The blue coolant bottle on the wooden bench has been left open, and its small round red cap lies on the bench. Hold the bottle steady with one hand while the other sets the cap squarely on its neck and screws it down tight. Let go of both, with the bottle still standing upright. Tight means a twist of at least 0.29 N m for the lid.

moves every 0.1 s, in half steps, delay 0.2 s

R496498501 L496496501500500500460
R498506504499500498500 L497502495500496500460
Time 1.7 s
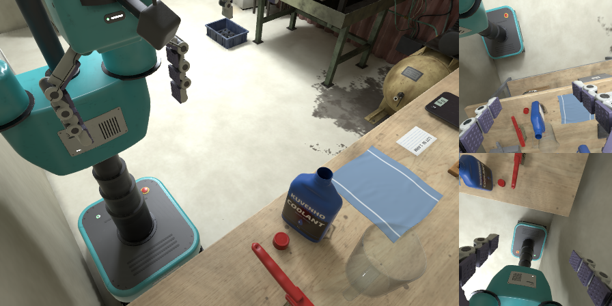C548 R472562319500600500422500438116e379492374 L512566412500600500578500562116e411490448

R501518509497500495500 L498512487500492500460
R508542521491498491500 L499530468500482500461
R515568531487496485500 L501546450500472500500
R519590540482496481500 L503560436500462500500
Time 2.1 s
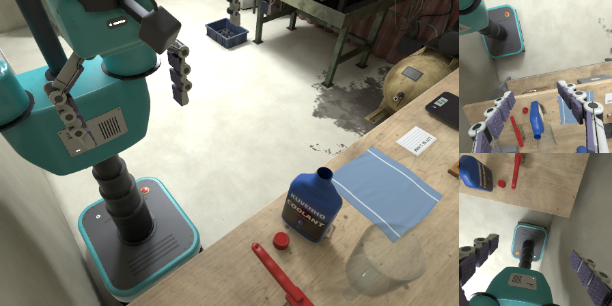C548 R473567321503600497422501437116e378492375 L512570408500600500573500568070e413490447

R521600544479496478500 L503568429499458498500
R524604547479496478500 L504570426499458498500
R524604547479496478500 L506570427499458498500
R521604546479496478500 L508570425498456501500
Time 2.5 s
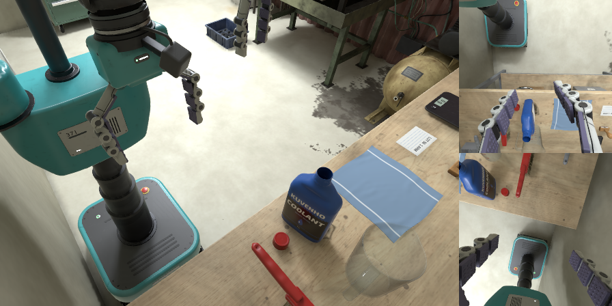C548 R477584328515598486424502435116e375490379 L513582397500600501556499583066e423489445

R523604545479496478500 L511570426498456501500
R523604545479494478500 L512570427498456501500
R522604548479494481500 L512570427499458498500
R521602546479496481500 L513570429499458498500
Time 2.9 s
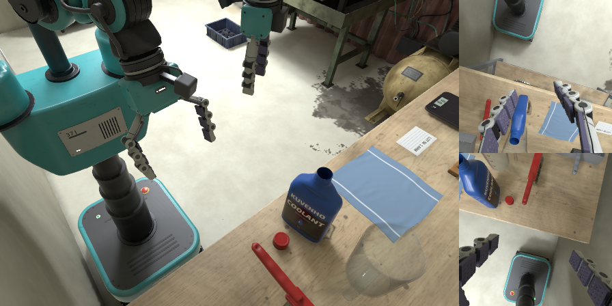C548 R482606337530591472426504433116e380492380 L516597382500600501528499596066e436489436

R521598546480496480500 L515568428499458498500
R518582539483496483500 L518568428498456501500
R511560529489498488500 L520568429498456501500
R504534516494498495500 L520570429497456500500
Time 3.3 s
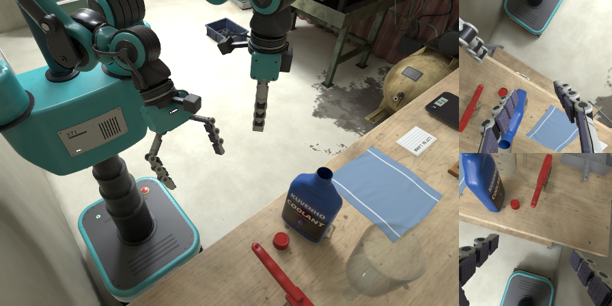C548 R487624345542582461428503430116e396497380 L520611368500600501501499600066e449493425

L520568429499458498500
R497500502500500500500 L520568429499458498500
R496498501 L523568429500458500500
L526568430500456500500
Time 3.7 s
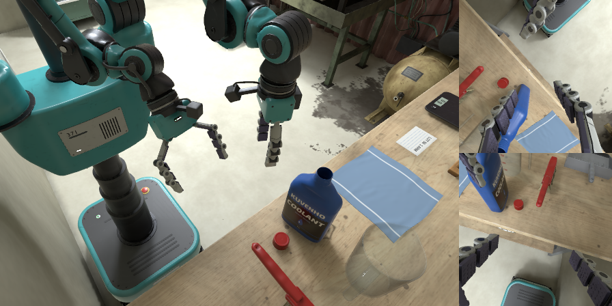C548 R487627346543581460429503430116e402500380 L524624355500600501474499596066e461500412

L526570430500456500500
L526568430499456498500
L523568429499458498500
L522566430497458500500
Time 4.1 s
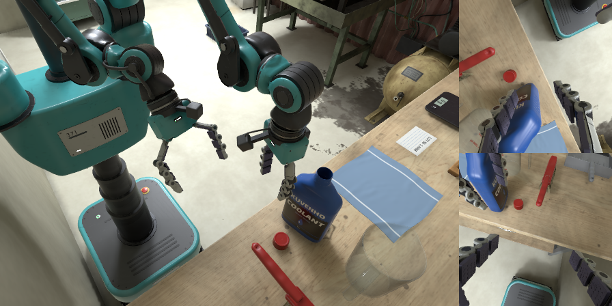C548 R487627346543581460429503430116e402500380 L529636344500600501451499587066e471512400

L523566432497460500500
L521556443499466498500
L514540458499474498500
L505520477499484498500
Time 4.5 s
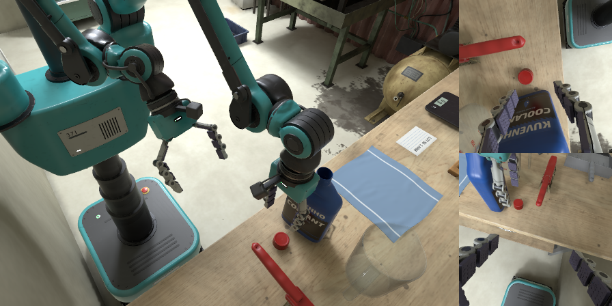C548 R487627346543581460428503430116e402500380 L534650330500600501429499570066e477524390

L500506490
hold
hold
hold
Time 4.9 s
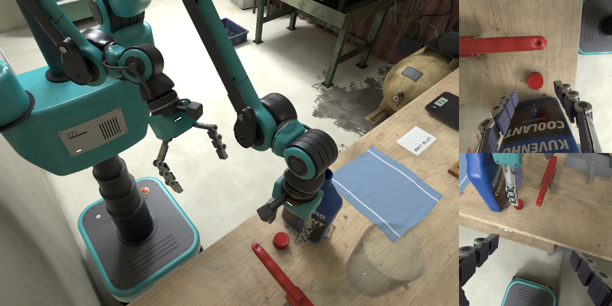C548 R487627346543581460429503430116e402500380 L534652328500600500426500567066e478528388

R497496500
hold
L496494501
L496492501
L496492501
hold
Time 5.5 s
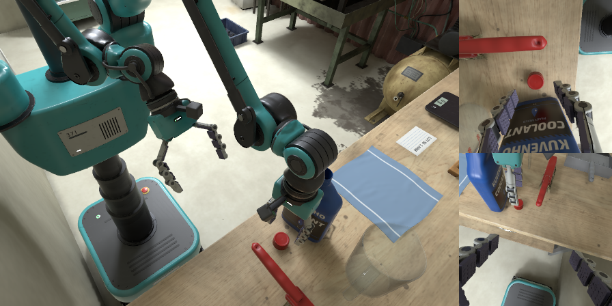C548 R487627346543581460429503430116e402500380 L534652328500600500426500567066e478528388

hold
hold
L497514500
L498532501
L498556501
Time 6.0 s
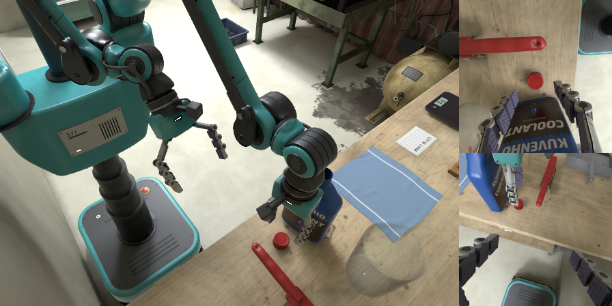C548 R487627346543581460429503430116e402500380 L534652328500600500426500567066e478528388

L500568500
L497564500
L497550500
L496528501
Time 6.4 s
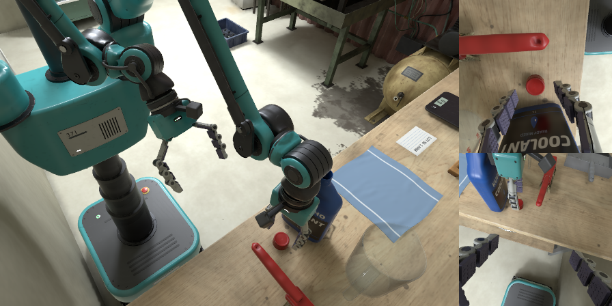C548 R487627346543581460429503430116e402500380 L535664328500600500426500567066e481536384

hold
hold
L498496501500500500460
L498496501500500500460
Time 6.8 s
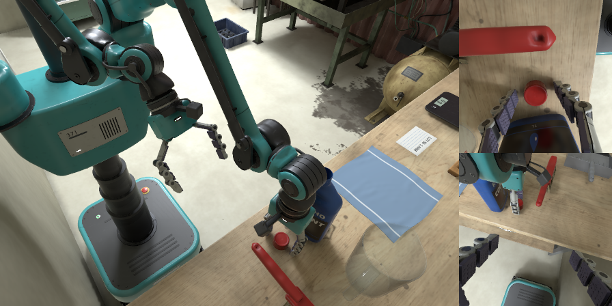C548 R487627346543581460429503430116e402500380 L534668328500600500426500567066e482538383

L498496501500500500460
L497496500500500500460
L497496500500500500461
hold
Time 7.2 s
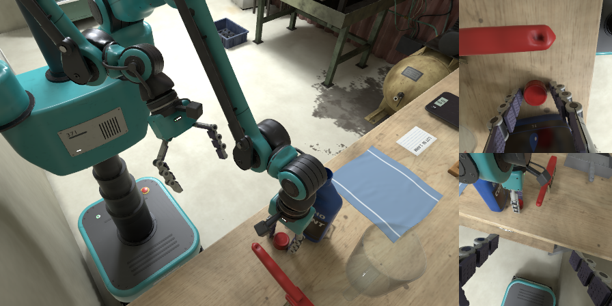C548 R487627346543581460429503430116e402500380 L535668328500600500426500567038e483539383

L497494500500498500500
L497480500500496500500
L498460501500494500500
L498426501497488500500
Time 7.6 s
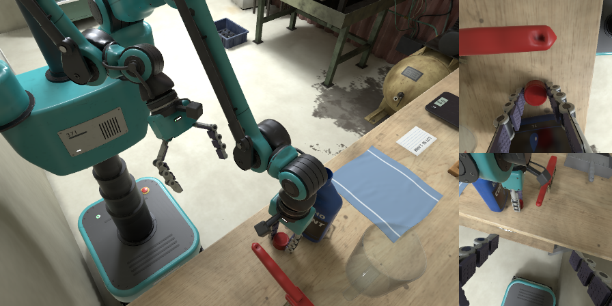C548 R487627346543581460429503430116e402500380 L535667328500600500425500566037e482538384

L497398502496482498500
L496386501493472497500
L496386501492466499500
L497390500490460497500
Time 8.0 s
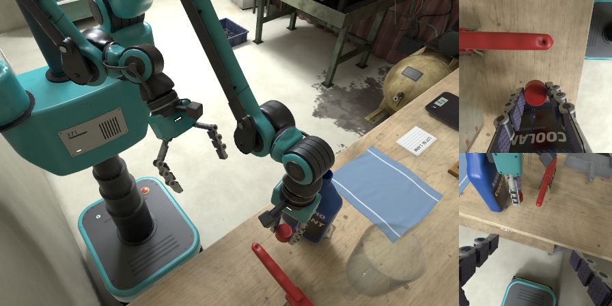C548 R487627346543581460429503430116e402500380 L534649328501600497417502555037e478527389

R500498500 L499392498489458498500
R511500502498500497500 L499394498489456498500
R527502507494498495500 L498394501490456500500
R555506515489498491500 L500398503488456501500
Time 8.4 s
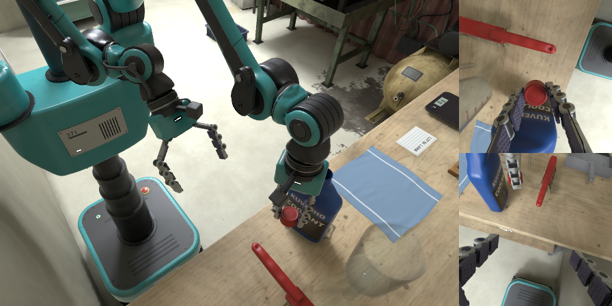C548 R489627346544580459429504430116e402501380 L535630328503600492405505531037e472515396

R580510519485496486500 L503404508488458501500
R601514524482496481500 L508416519488458501500
R607516526479496481500 L515430528488458501500
R610516527478496479500 L523446545488456504500
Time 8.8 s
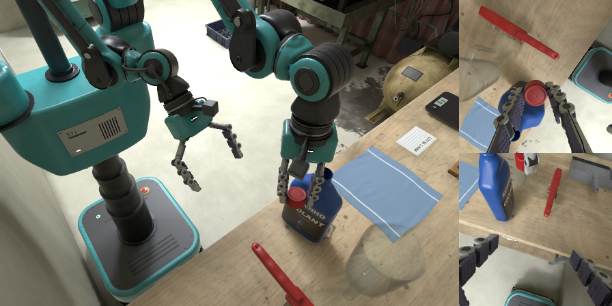C548 R504630350551572453430503428116e412507383 L536613330505599486400506504037e466506404

R609514525478496479500 L531460561488456504500
R606514525478496479500 L540476577488458504500
R598512523479498481500 L542490583488462504500
R576510520484498484500 L537498572491470504500
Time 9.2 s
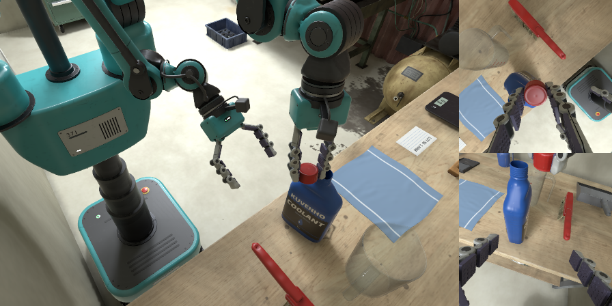C548 R522633354559559446432501427116e426520388 L541607340507598481402503480037e463501413

R551504513490498490500 L525500551495478503500
R523500505 L510500527498488501500
L500498510
R497496500499500498500
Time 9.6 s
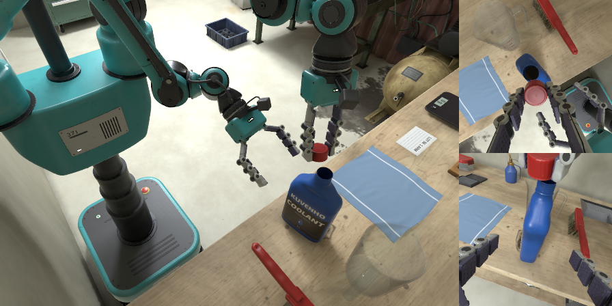C548 R534635357564551442432500426116e432528390 L547608350508597477406499465037e464500417

hold
hold
R509504491
R520514480
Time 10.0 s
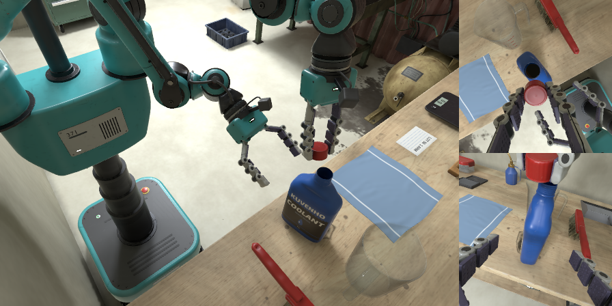C548 R534635357564550442432500426116e432529391 L547608350508597477406499465037e464500417

R539530462
R552540448
R558546444
R555542446
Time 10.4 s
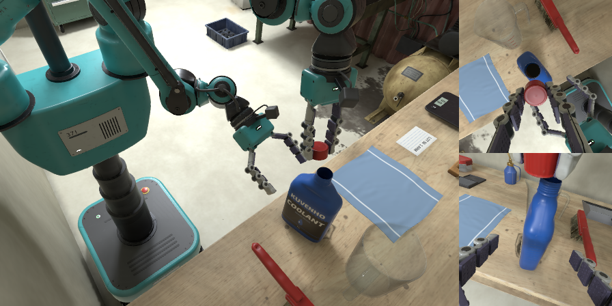C548 R540640351564550441432500426116e436535387 L547608350508597477406500465037e464500417

R541532458
R529522469
R514510485
hold
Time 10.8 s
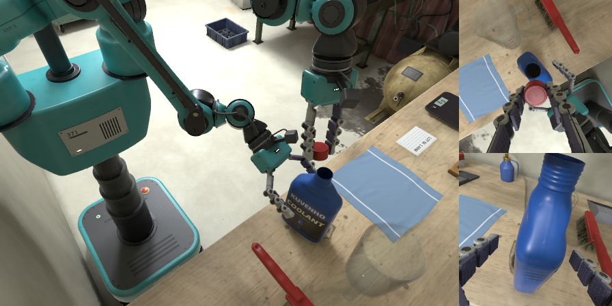C548 R550648342564550441432500426116e441545383 L547608350508597477406499465037e464500417

hold
R498496501500498500460
R498496501500498500460
R497496500500500500460
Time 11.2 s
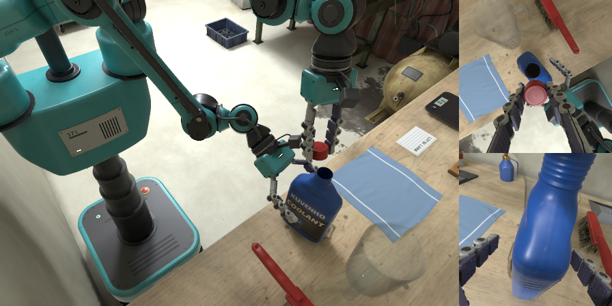C548 R550648341564550442433500426113e441546382 L547608350508597477406499465037e464500417

R497496500500500500460
R497496500500500500460
R497496502500500500460
R497496502499500498460
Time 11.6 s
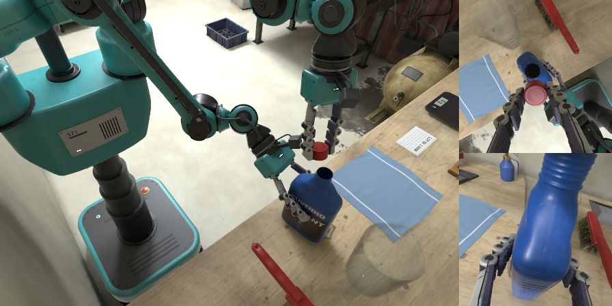C548 R550648341564550442433500426055e441546382 L547608350508597477406499465037e464500417

R497496502500500500490
R498496501500500500490
R498496501500500500490
hold
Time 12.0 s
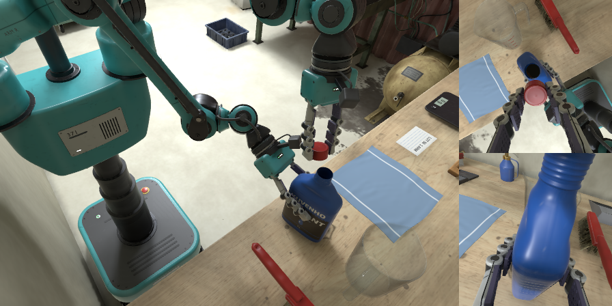C548 R550648341564550442433500426055e441546382 L547608350508597477406499465037e464500417

hold
hold
hold
L502502486
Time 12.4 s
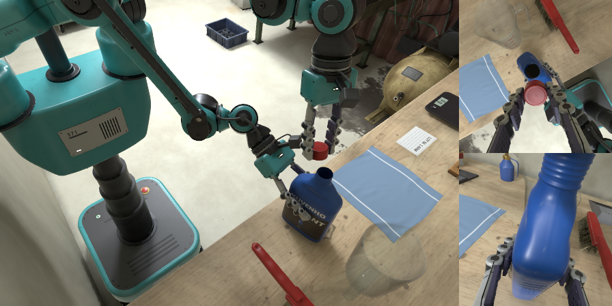C548 R550648341564550442433500426055e441546382 L547608350508597477406499465037e464500417

L509508471
L512514465
L510514466
L506510474
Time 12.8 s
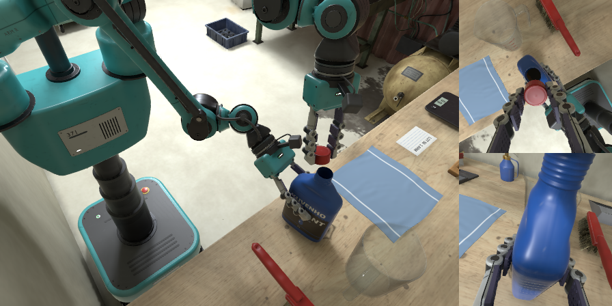C548 R550648341564550442433500426055e441546382 L549610346508597477406499465037e466502415

L505504479
L502502486
L500500490502500499500
L499500496506500501500
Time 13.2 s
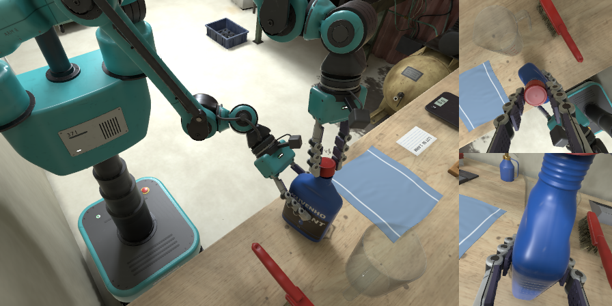C548 R550648341564550442433500426055e441546382 L550612342508597477406499465037e469504412

L499500496511500502500
L499502496519500506500
L498502497524500510500
L498502497527500510500
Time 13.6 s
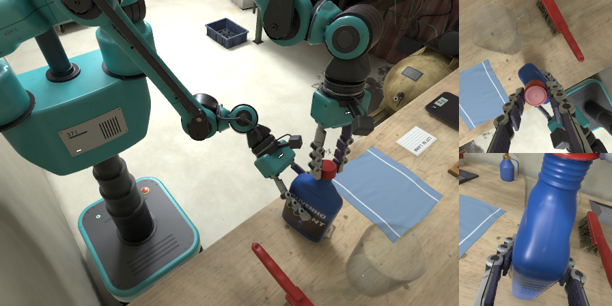C548 R550648341564550442433500426055e441546382 L551613341505599486406500465037e470506409

L497502500524500510500
L497500500516500506500
hold
hold
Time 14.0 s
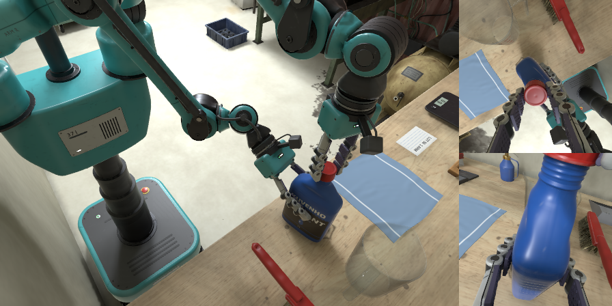C548 R550648341564550442433500426055e441546382 L551614341500600499406500465037e474512404

hold
L496500501
L496504501
L497508500
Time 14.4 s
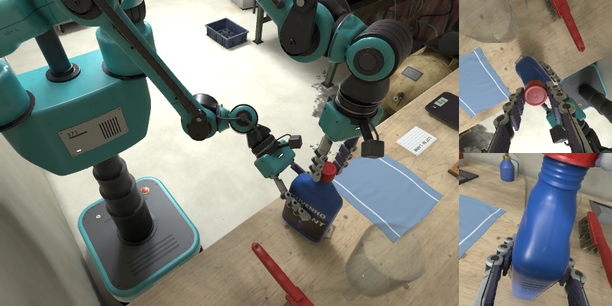C548 R550648341564550442433500426055e441546382 L551614341500600500406500465037e474512404

L497508500
hold
L496502501502502499500
L497498502502520499500
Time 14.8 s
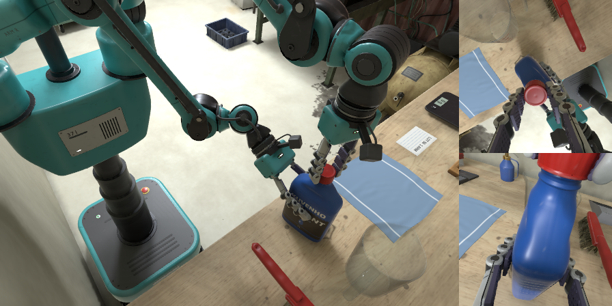C548 R550648341564550442433500426055e441546382 L551616341500600500406500465037e475513403

L496496501500542500500
L498496501500570500500
L498496501500592500500
L498498501500612500500
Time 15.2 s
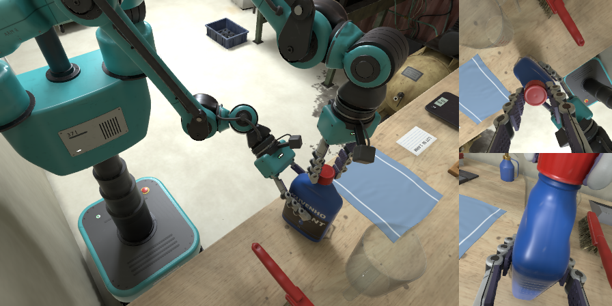C548 R550648341564550442433500426055e441546382 L551616341500600500401500487037e475513403

L497498500500624500500
L497498500500630500500
L497498500500632500500
R496496501 L498498501500632500500
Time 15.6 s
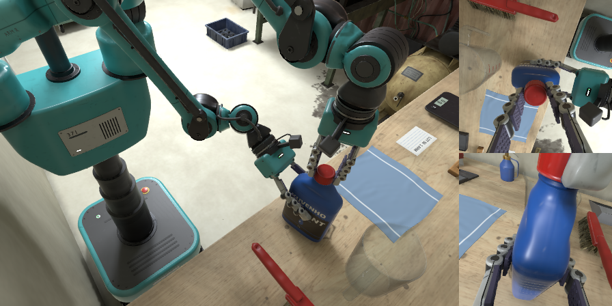C548 R550648341564550442433500426055e441546382 L551616341500600500419500558037e475513403

L498498501500632500500
L498498501500632500500
L497498500500632500500
L497498500499632498500
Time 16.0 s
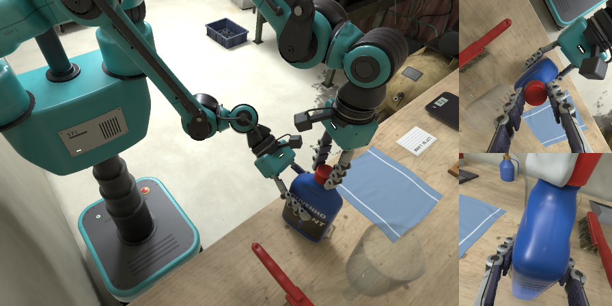C548 R550648341564550442433500426055e441546382 L551616341500600500499500600037e475513403

L497498500499632498500
L497498500500632500500
L497498500500632500500
L497498500500634500500
